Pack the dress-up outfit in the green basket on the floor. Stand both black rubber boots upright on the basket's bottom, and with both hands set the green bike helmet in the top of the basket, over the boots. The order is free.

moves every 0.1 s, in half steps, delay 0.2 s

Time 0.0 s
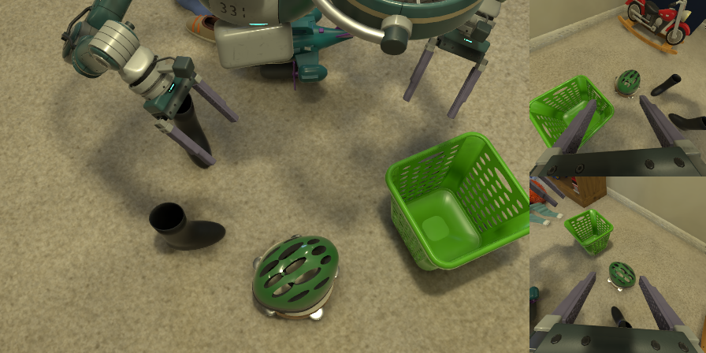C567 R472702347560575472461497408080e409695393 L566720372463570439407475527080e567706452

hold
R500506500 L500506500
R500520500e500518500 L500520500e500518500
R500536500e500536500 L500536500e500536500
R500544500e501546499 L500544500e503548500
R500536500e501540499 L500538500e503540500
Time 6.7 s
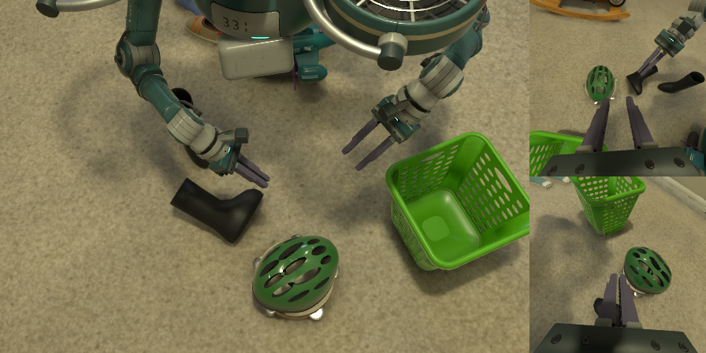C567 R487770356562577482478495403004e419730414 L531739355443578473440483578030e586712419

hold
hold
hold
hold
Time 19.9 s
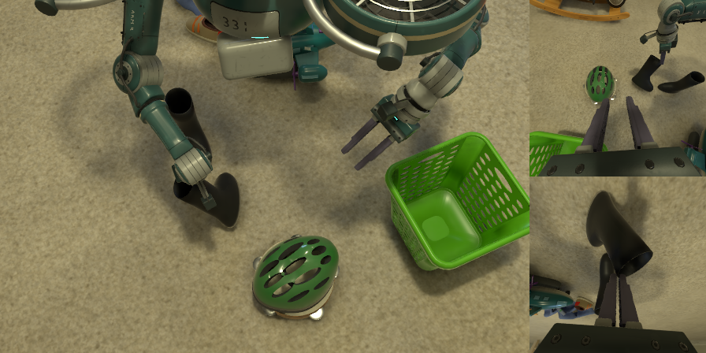C567 R442787373480590538408495462004e425718395 L530739355443577472440484578030e586712419

R541498493494500497500
R541500493494500497500
R540500492494500497500
R538502493494500497506
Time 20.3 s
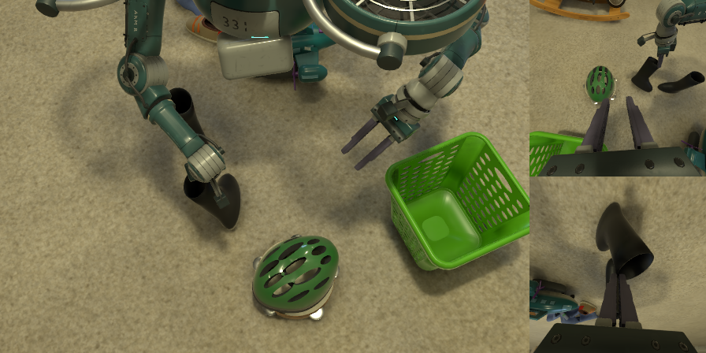C567 R448786372481592535408495462003e428718394 L530739355443577472440484578030e586712419

R538504493494498497500
R538504493493498499500
R540506492493500499506
R540508492494500497500
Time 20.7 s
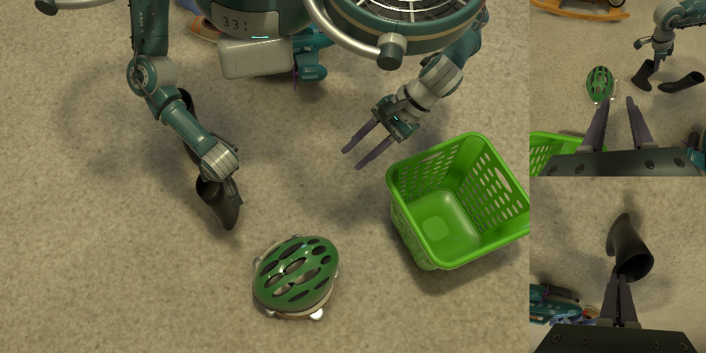C567 R457787370483593531408496462002e433718393 L530739355443577472440484578030e586712419

R541510493494500497500
R538512493494500497500
R531510494494500497500
hold
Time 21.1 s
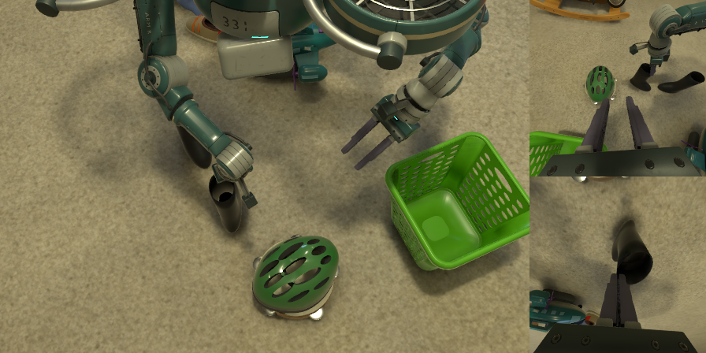C567 R465788369484595527408495462002e439718393 L530739355443577472440484578030e586712419

hold
hold
hold
R499502504500500500526
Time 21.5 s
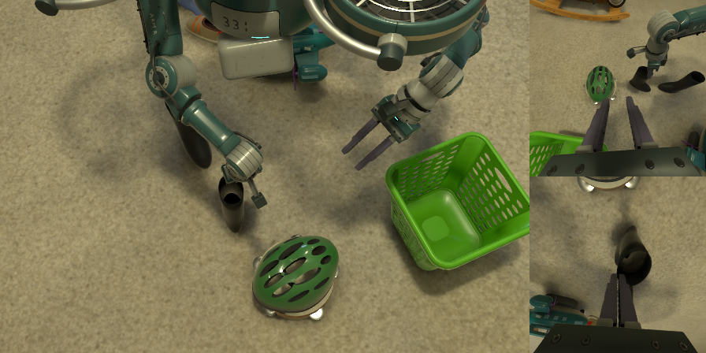C567 R469789368485596525408495462002e442717393 L531739355443577472440484578030e586712419

hold
hold
hold
hold
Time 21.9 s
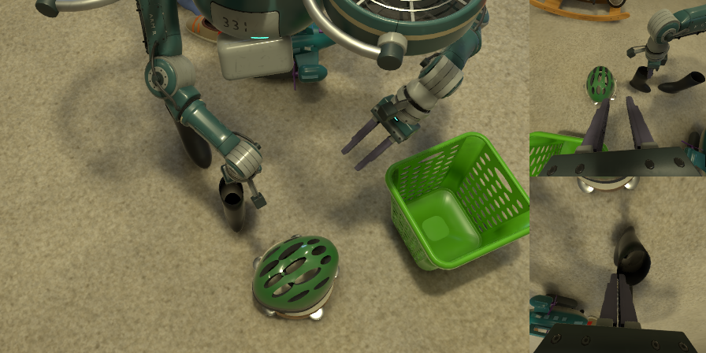C567 R469789367485596525408495462002e442717392 L530739355443577472440484578030e586712419

hold
hold
hold
L496502501500502500506
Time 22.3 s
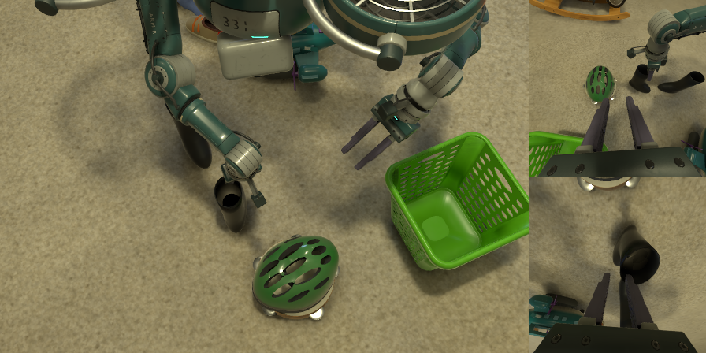C567 R469789368485596525408495462028e441718393 L530739355443577472440483578030e586712419

L476514504499514499500
L452528508499526496500
L435536511497534494500
R499496499 L429538514496536493500
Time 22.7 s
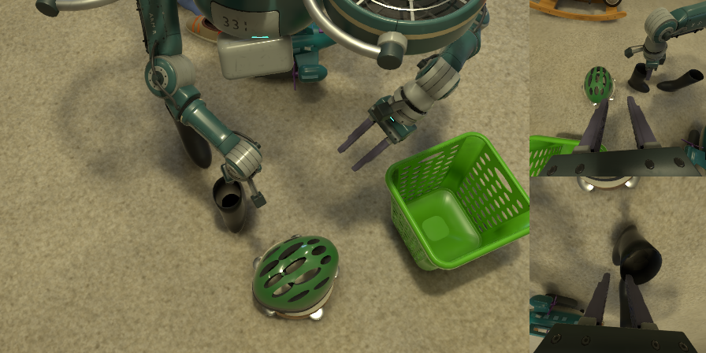C567 R469789368485596525408495462028e441718393 L528740356442578475444484581036e586712418

R500474497 L428538515494538494500
R501448496500500500508 L428538515494540494500
R504424493 L426538514494540494500
R500416492499498499500e469466474 L425538513494538494500
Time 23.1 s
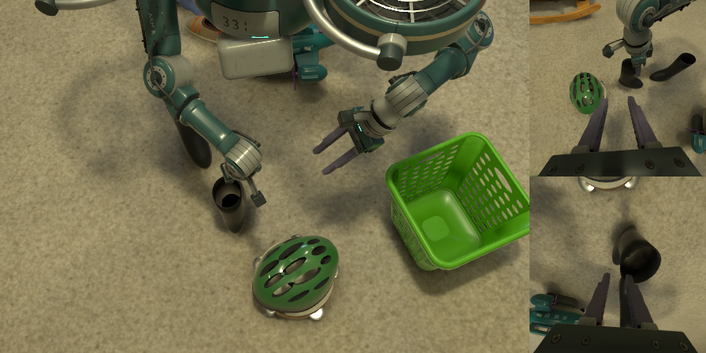C567 R469786368485596525408495462028e441717392 L514748358441580488465489593036e586711408

R486416494490490493500e438462477 L425538513494538497500
R467426504482480490500e408462487 L426538514494538497500
R446442517477474486500e385466507 L426538517493540496500
R433460527479474484500e378470525 L426538517493538496500
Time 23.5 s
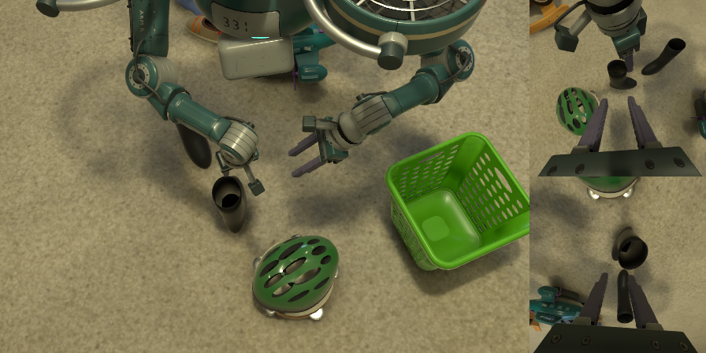C567 R468771366487597519409496458036e434712388 L500756360442582500490493599036e577718397

R426476531479474482500e378478548 L428538515494538497500
R424488534479474482500 L431542515493538499500
R425496538480474480500 L432544514492538497500
R429504542482474479500 L435546514492538497500
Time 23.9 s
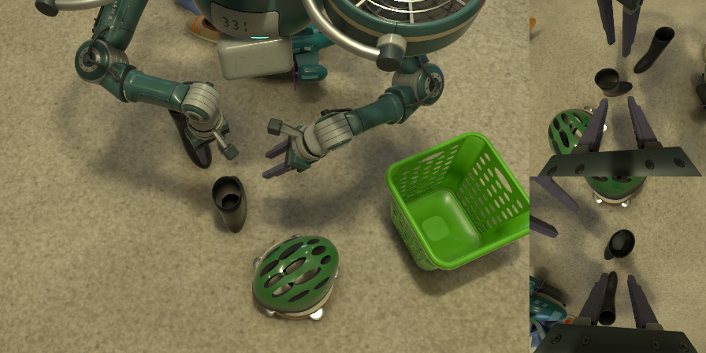C567 R456763371496600501418498443036e411706393 L486763363446583512516497599036e564725389

R435508548482474479500 L438548514493538499500
R438512554480474477500 L443552514492536500500
R445514561482476476500 L455552514492532500500
R449518565484476476500 L466546511494526500500
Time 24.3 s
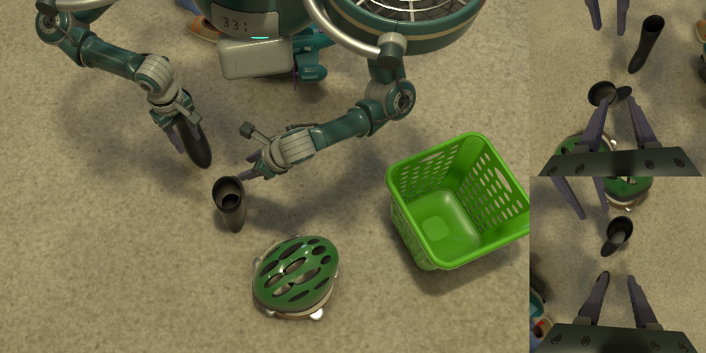C567 R442764379511599488429500430036e390703412 L473773366451585521542501591036e550727384

R455520571484474476500 L482528507496516501500
R460522571486474475500
R469522568486476475500
R474524565489478475500
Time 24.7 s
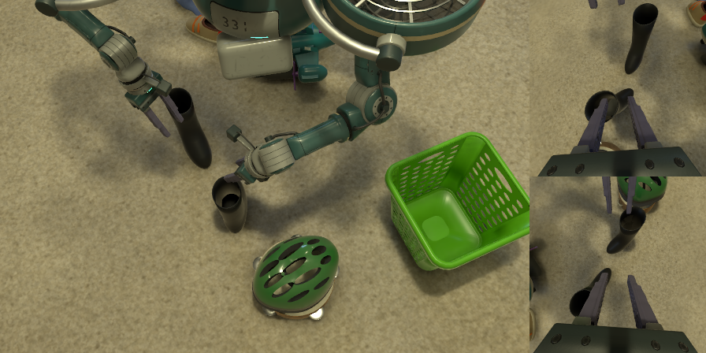C567 R432767392530594481442502418036e380691438 L467780368455585525555505583036e541728382

R480526559489480477500 L501502499
R484528552490482479500
R489530548492482480500
R494534542493482482500
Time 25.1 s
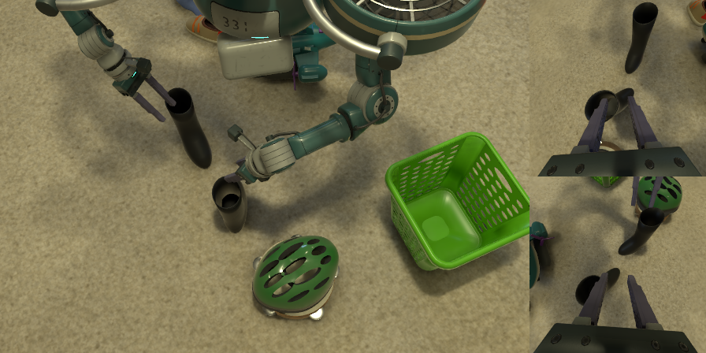C567 R427772405547586480454504411036e380680450 L467780368454586525555505583036e542728383

R503540534493482482500
R508534520493486484500
hold
R504504501
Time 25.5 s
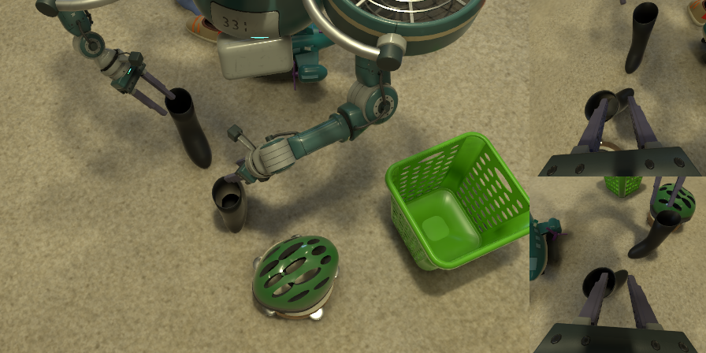C567 R426779413560578482465505406036e380683449 L467780368454586525555505583036e542728383

hold
hold
L494522500500510500500
L490544501500518500500
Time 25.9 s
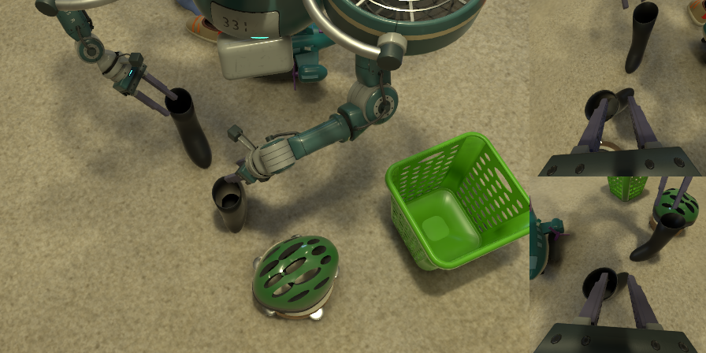C567 R427780413562576482467505406036e380686448 L467780368455586525555505583036e542728383

L487558501500518500500
L489558500500514500500
L492550500
L496542501499504499500
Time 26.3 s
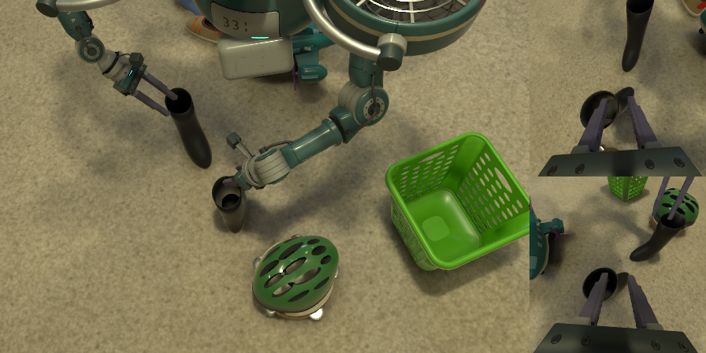C567 R427780413562576482467504406036e380686448 L465789368457585529563505578036e537728382

L499526501
R500500500
hold
L501500499500500500496
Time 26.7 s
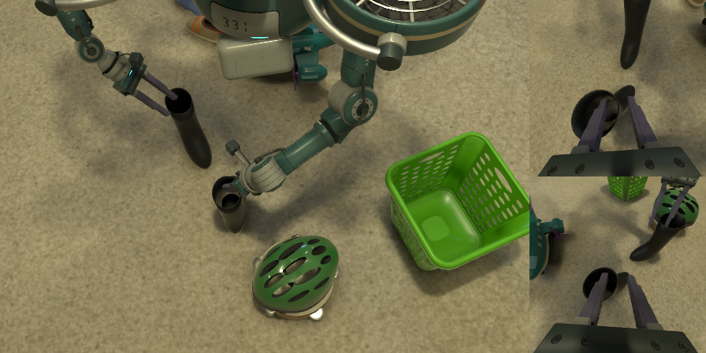C567 R427780413562576482467505406036e380686448 L464796368458586531565505576036e532728382

hold
hold
hold
L500500500500500500496
hold
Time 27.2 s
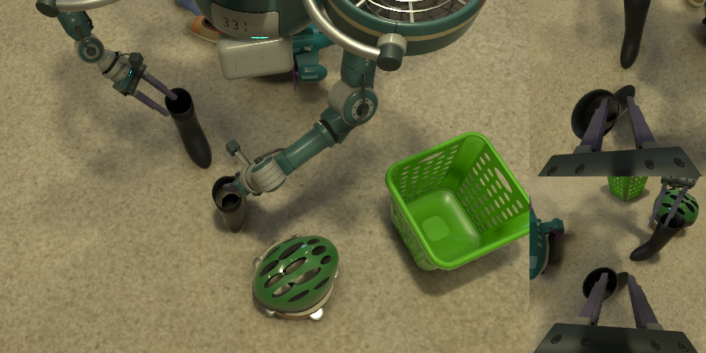C567 R427780413562576482467504406036e380686448 L465796368458586531565505576032e532728382

L500500500500500500496
hold
L500500500500500500496
hold
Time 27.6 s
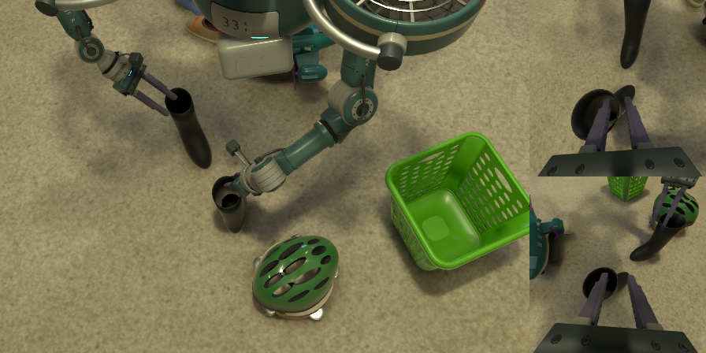C567 R427780413562576482467505406036e380686448 L465796368458586531565505576024e532728382

L500500500500500500496
hold
L500500500500500500496
hold
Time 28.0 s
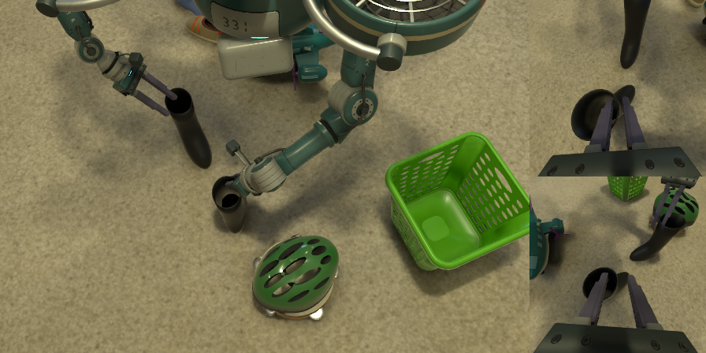C567 R427780413562576482467505406036e380686448 L465796368458586531565505576016e532728382

L500500503500500500497
L500500503
L501500501500500500497
hold
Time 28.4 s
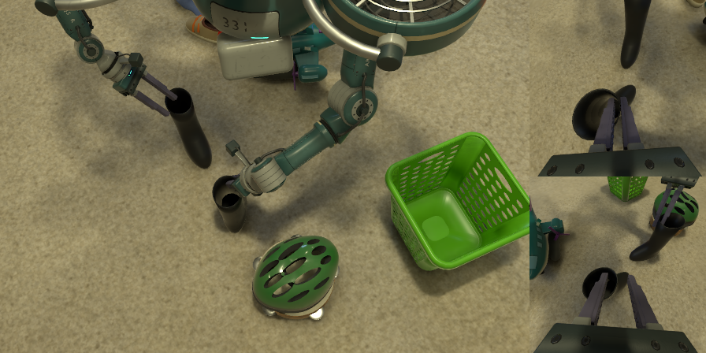C567 R427780413562576482467504406036e380686448 L464796368458586530565505576009e532728382

L500500500
hold
hold
L504468499500492500500e520504506
L513436496500482500500
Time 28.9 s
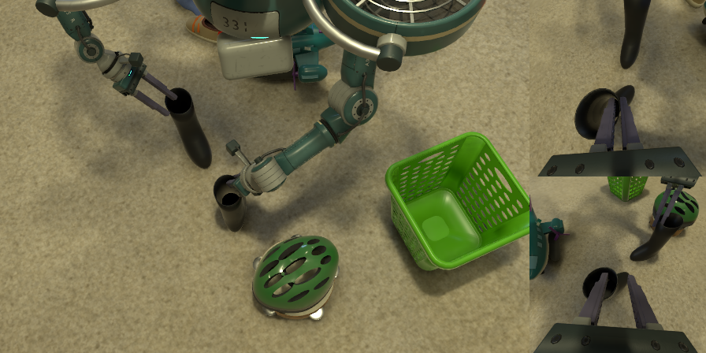C567 R427780413562576482467505406036e380686448 L465796368458586531565505576008e532728382

L533416490500472500500
L555416487500466500500
L574422483501462501500
L582430480501460501500
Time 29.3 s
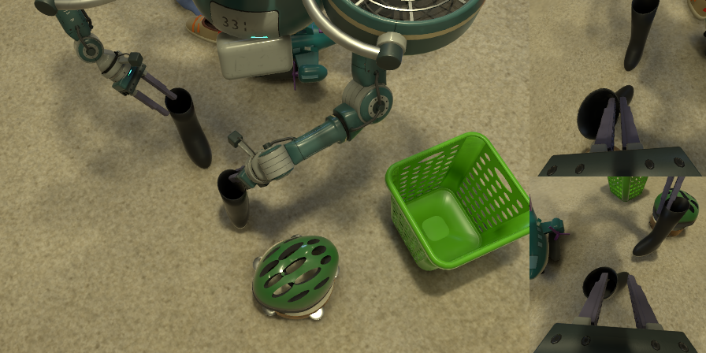C567 R427780413562576482467505406036e380685448 L468784367455586524554505584008e539729383

L586436479501460501500
L586438479501460501500e588476531
L589440479501460501500
L589440479500460500500
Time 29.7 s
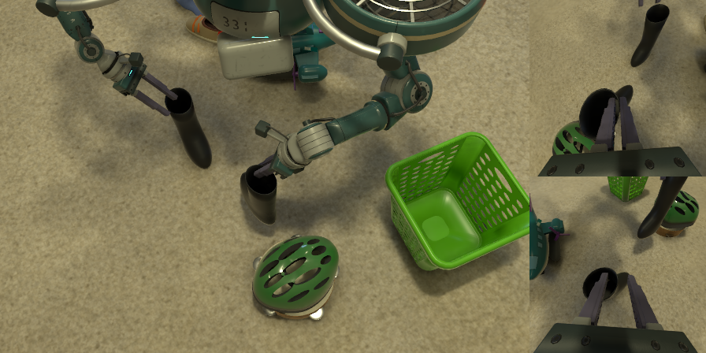C567 R427780413562576482467505406036e380685448 L485770364450586511530505595007e558726387

L591438478500460500500
L589438476500460500500
L591436475500460500500
L589436476500460500500e569422538
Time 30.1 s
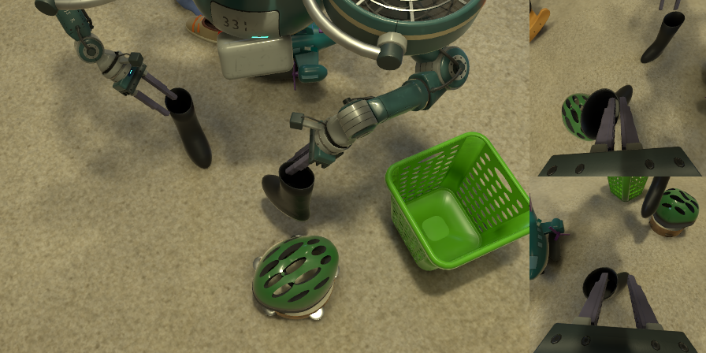C567 R427780413562576482467505406036e380685448 L502758360448586498503505600007e574718393

L582438480500462500500e558422541
L574440483500466500500e538446544
L572440485500466500500e518484550
L581438485500464500500e504516555
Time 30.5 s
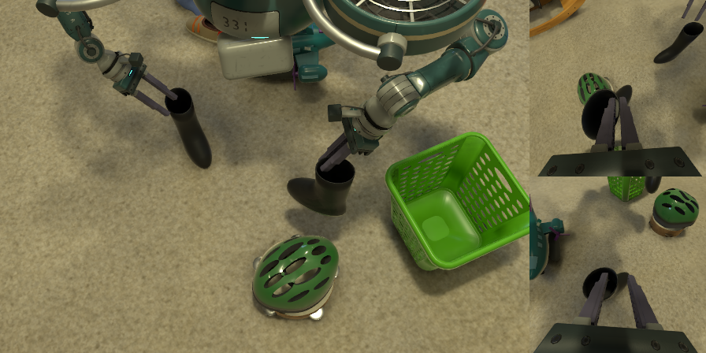C567 R427780413562576482467505406036e380686448 L519746356451586484477505597007e588704401

L591436489500460500500
L596438492500458500500
L600446499500458500500
L605454503500458500500
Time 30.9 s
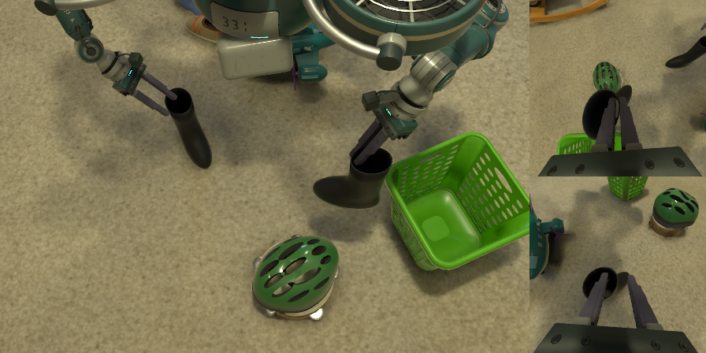C567 R427780413562576482467505406036e380685448 L535734354456586473454505589007e590703411

L606470510500460500500
L607484514500460500500e493506555
L610502523500460500500e490504569
L610516526500460500500e483510565
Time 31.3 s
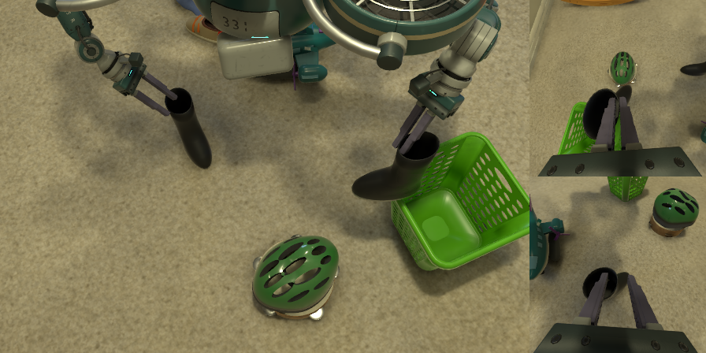C567 R427780413562576482467505406036e380685448 L555725355465586462432505573007e588708418

L610528528500458500500
L607536528500458500500
L593534526500464500500
L579526520503470500500
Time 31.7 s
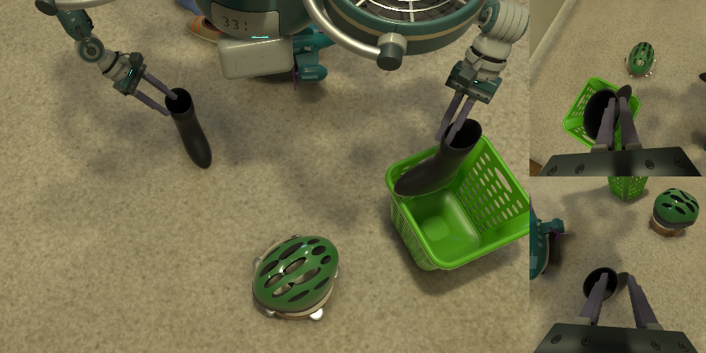C567 R427780413562576482467505406036e380685448 L575728360476585454415505552006e585710431

L554516514503480500500
L527508507500490500500
hold
hold
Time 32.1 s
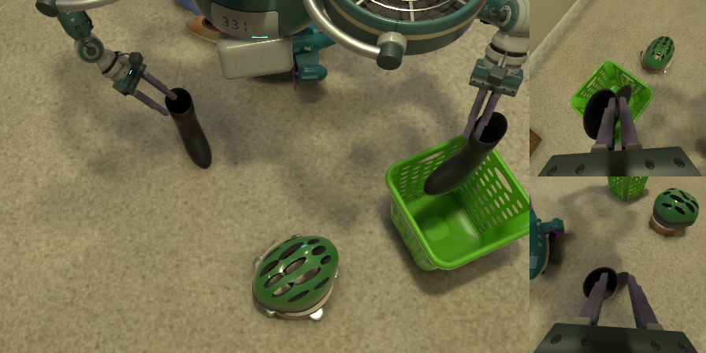C567 R427780413562576482467505406036e380685448 L588733363484586451407505537006e582712436

hold
hold
L501498499
hold
L500498497
